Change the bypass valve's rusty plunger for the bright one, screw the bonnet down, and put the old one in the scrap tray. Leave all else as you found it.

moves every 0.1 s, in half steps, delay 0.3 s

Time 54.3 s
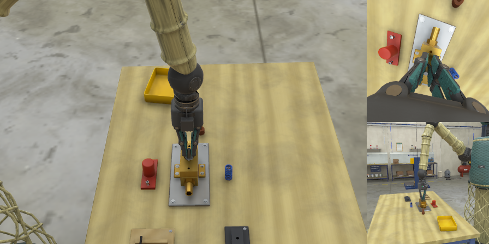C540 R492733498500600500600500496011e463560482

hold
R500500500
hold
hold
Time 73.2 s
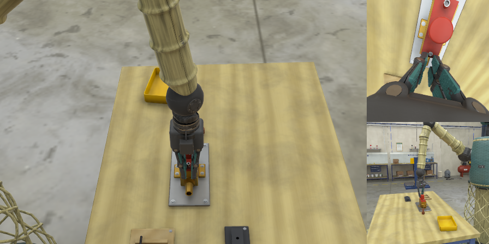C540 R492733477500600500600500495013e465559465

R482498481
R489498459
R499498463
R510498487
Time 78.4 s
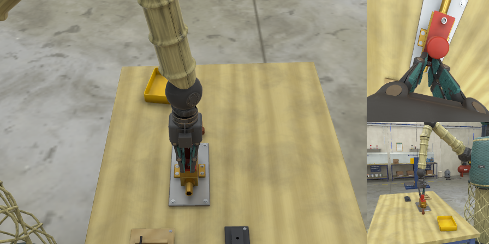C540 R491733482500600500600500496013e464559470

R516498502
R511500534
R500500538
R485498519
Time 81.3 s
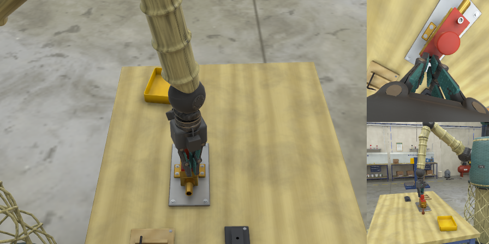C540 R493733479500600500596500529008e465560463

R493500502498558499508
hold
hold
R498498499
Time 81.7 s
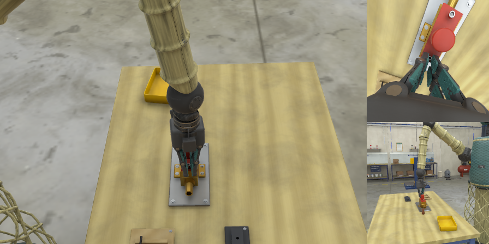C540 R492733479500600501600500501013e465559466

R498488499
R499472502
R499448507
R499432514
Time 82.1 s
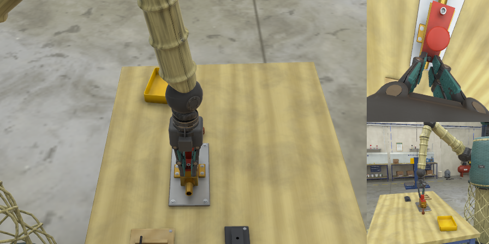C540 R491733479500600500600500492016e464559468

R499438540500498500500
R502456568
R505482588499498502500
R507502592499498502500
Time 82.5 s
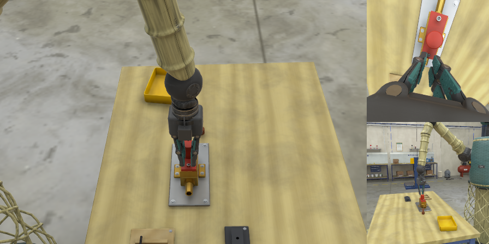C540 R491723481500600500600500492016e458551466

R505524588500496500500
R502540578
R501548554
R499550530502498501500
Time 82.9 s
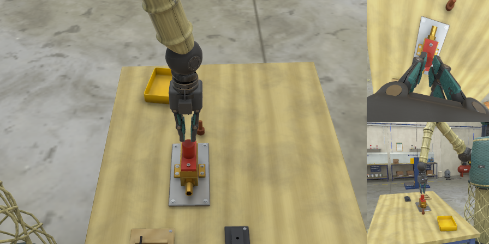C540 R492718498500600499600500494016e454549476

R500542510
R499530502
R500520500
R499514502501500498500
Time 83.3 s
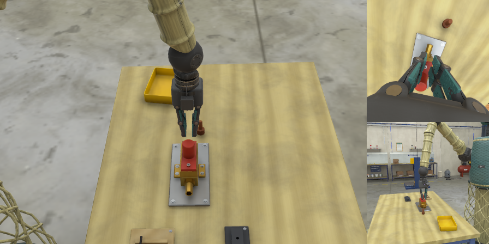C540 R493728511500600499600500495016e459557488

hold
hold
hold
R496498502500500500497
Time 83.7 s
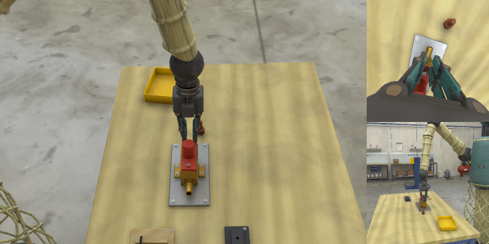C540 R493733511500600500600500496016e461562489

R493498502
R491498483
R491498463
R503498467
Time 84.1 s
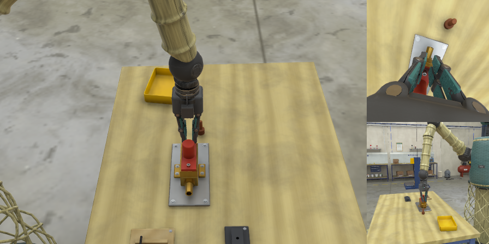C540 R493733511500600500600500496013e461562490

R517500485
R518498519
R511500541
R503500538
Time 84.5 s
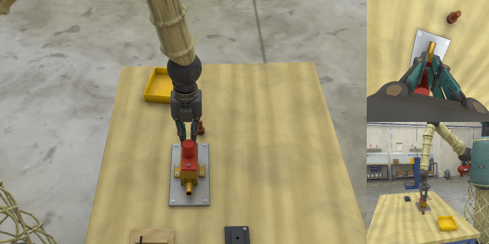C540 R492733506500600500600500496013e462561486

R493498515
R486496482
R485498460
R502500468
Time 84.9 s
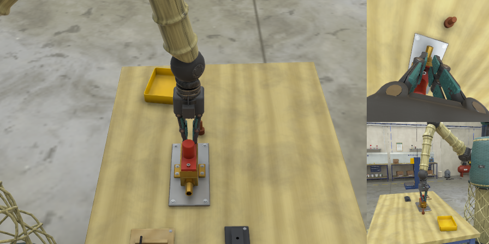C540 R493733511499600500600501495014e462562489

R517500488
R520500520
R512500543
R503500538
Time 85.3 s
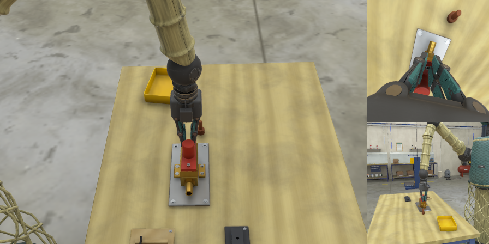C540 R492733506500600500600500496013e462561486

R490498515
R485498483
R488498460
R503500467
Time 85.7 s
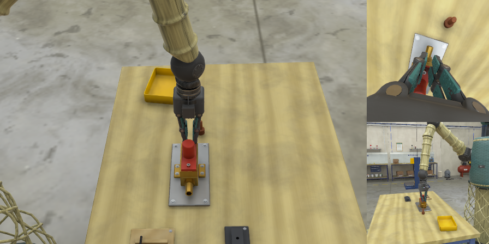C540 R493733511499600500600501495013e462562489

R517500488
R518500522
R512500543
R503498538
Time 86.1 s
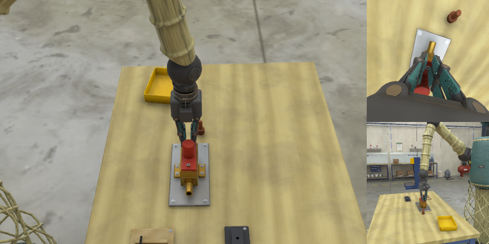C540 R492733506500600500600500496013e462561486

R492498514
R485498480
R485498460
R504498470
